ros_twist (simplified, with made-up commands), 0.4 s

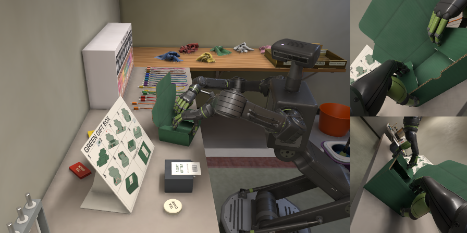R 535 -99 52, 37 37 -85, 8 90 43, 49, tips 15 15 124, 21 80 125, 4 79 125, -12 80 121, -28 82 109. L 487 86 70, 29 8 -95, -95 13 -28, 79, tips 15 1 124, 21 -91 125, 5 -94 125, -11 -88 120, -27 -89 109. Base. Camera 295 1264 804, 17 -86 -49, -98 -21 2

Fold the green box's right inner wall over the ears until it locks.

right_twist: {linear: {x: -0.003, y: -0.017, z: -0.025}, angular: {x: -0.54, y: -0.16, z: -0.08}}
right_gripper: {position: 0.041}
right_thumb: {thumb_x: -0.001, thumb_y: 0.012, thumb_z: 0.000}
right_index: {index_x: 0.000, index_y: -0.001, index_z: 0.002}
right_middle: {middle_x: 0.001, middle_y: -0.012, middle_z: 0.000}
right_ring: {ring_x: 0.000, ring_y: -0.012, ring_z: 0.000}
right_little: {little_x: 0.000, little_y: -0.014, little_z: 0.000}
left_twist: {linear: {x: 0.000, y: 0.000, z: 0.000}, angular: {x: 0.00, y: 0.00, z: 0.00}}
left_gripper: {position: 0.076}
left_thumb: {thumb_x: 0.000, thumb_y: 0.002, thumb_z: -0.001}
left_index: {index_x: 0.000, index_y: 0.000, index_z: 0.000}
left_middle: {middle_x: 0.000, middle_y: 0.000, middle_z: 0.000}
left_ring: {ring_x: 0.000, ring_y: 0.000, ring_z: 0.000}
left_little: {little_x: 0.000, little_y: 0.000, little_z: 0.000}
cmd_vel: {linear: {x: 0.000, y: 0.000}, angular: {z: 0.000}}
